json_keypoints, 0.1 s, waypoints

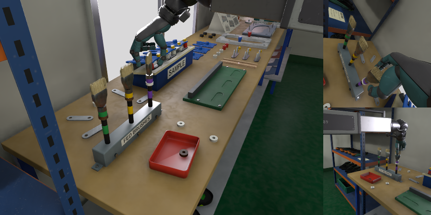R 757 -52 216, 0 0 -100, 84 54 0, 52, tips 15 14 122, 24 81 123, 7 81 123, -9 32 78, -18 32 70. Camera 382 533 480, 42 -74 -53, -87 -49 0
{"arm": {"points": [757.7, -52.6, 336.0, 727.2, -71.7, 216.1, 787.4, -32.9, 216.0], "thumb": [15.1, 14.3, 121.6], "index": [23.5, 80.8, 122.7], "middle": [6.7, 80.9, 123.1], "ring": [-9.0, 31.8, 78.5], "little": [-18.2, 32.1, 70.0]}}

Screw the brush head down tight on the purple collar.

{"arm": {"points": [760.5, -51.8, 336.1, 735.6, -67.2, 216.2, 784.5, -35.8, 216.1], "thumb": [15.1, 21.4, 121.6], "index": [23.5, 70.9, 122.7], "middle": [6.6, 72.0, 123.1], "ring": [-9.0, 31.7, 77.7], "little": [-17.3, 31.7, 70.1]}}
